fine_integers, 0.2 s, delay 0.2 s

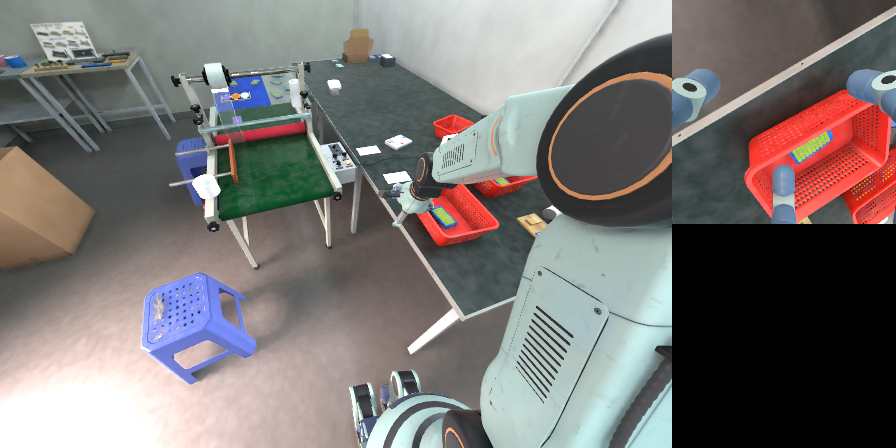R 512 -78 215, 41 -6 -91, 69 -64 35, 92, tips 0 -54 147, 46 27 147, -47 27 146. Base. Head -7 50. Camera 52 201 734, 64 -8 -77, -13 -99 0
51237,-7818,21509,25975,12021,5214,9168,0,-5430,14673,4616,2688,14685,-4670,2670,14637,0,0,0,-1304,8738

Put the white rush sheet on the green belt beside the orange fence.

51158,-7859,21558,25971,12017,5224,9244,0,-5429,14676,4618,2650,14675,-4702,2720,14704,-5695,-3295,-108,-1300,8734
